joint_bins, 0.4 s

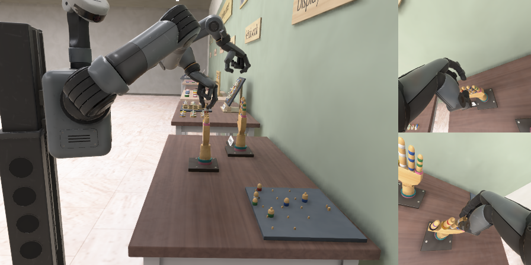R joints 127 24 -92 96 99 -94 130, 503 118 999, 0 2 -100, 78 -63 -1, 7, tips 16 34 124, 24 58 125, 6 56 125, -14 43 57. L joints 98 65 -61 70 -98 85 -151, 658 196 1123, 0 0 -100, -100 -3 0, 14, tips 17 -25 107, 26 -68 110, 6 -44 75, -13 -40 67. Torso joints 510. Base. Camera 130 -974 1156, 29 93 -23, 96 -29 3

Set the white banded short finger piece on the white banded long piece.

126 127 127 129 126 130 130 0 129 128 128 128 128 128 128 128 128 128 128 128 128 128 128 128 128 128 128 38 128 128 128 128 128 128 128 128 128 128 128 128 128 128 128 128
